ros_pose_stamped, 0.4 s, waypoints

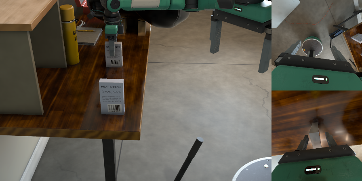R 398 -752 78, 1 -1 -100, -71 -71 0, 62. L 622 -14 392, 0 0 -100, 0 -100 0, 110. Camera 1217 357 726, -55 -65 -53, -76 65 -1
right_pose: {position: {x: 0.3983, y: -0.7522, z: 0.0781}, orientation: {x: 0.924, y: -0.382, z: 0.004, w: 0.002}}
right_gripper: {position: 0.0617}
left_pose: {position: {x: 0.6221, y: -0.0140, z: 0.3922}, orientation: {x: -1.000, y: -0.001, z: 0.001, w: 0.001}}
left_gripper: {position: 0.1100}

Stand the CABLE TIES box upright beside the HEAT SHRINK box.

right_pose: {position: {x: 0.3984, y: -0.7520, z: 0.0783}, orientation: {x: 0.924, y: -0.382, z: 0.004, w: 0.001}}
right_gripper: {position: 0.0227}
left_pose: {position: {x: 0.6220, y: -0.0142, z: 0.3922}, orientation: {x: -1.000, y: -0.001, z: 0.001, w: 0.000}}
